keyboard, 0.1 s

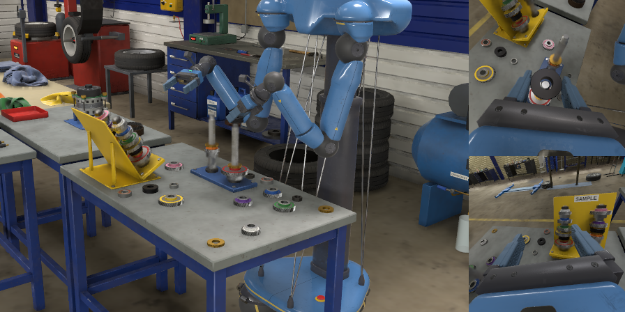R -229 472 2423, -54 31 -78, -82 0 57, 94. L 12 541 2238, -59 67 45, 60 0 80, 59. Base. Camera 815, 0 30 95, 100 -1 0

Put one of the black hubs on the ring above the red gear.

L> f7 x10
